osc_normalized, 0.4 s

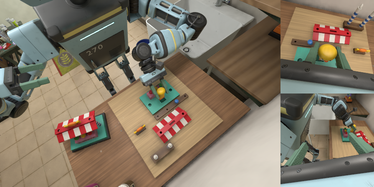R 267 -258 351, -5 92 -38, 96 14 22, 110. L 498 101 131, 74 -2 -67, -2 -100 0, 42. Base. Camera 710 -67 682, -44 14 -89, 53 84 -13

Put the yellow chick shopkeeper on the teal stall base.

[0.000, 0.000, 0.000, 0.000, 0.000, 0.000, -1.00, 0.002, 0.061, -0.224, 0.003, 0.005, 0.090, 0.32, 0.000, 0.000, 0.000]
